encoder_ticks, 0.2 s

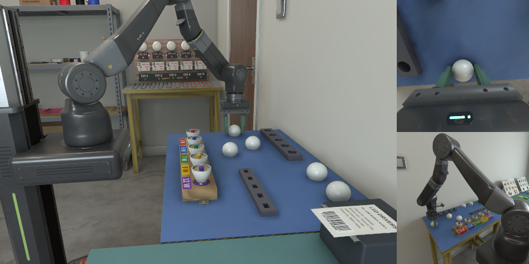R joints -28 56 80 0 44 118, 572 194 820, 0 0 -100, -100 1 0, 53. Torso joints 472. Base. Camera 316 -899 1148, 10 95 -29, 99 -11 -2
1734,2681,2958,2048,2553,3395,53,472,0,0,2048

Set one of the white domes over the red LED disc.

1734,2681,2959,2048,2554,3394,49,472,0,0,2048
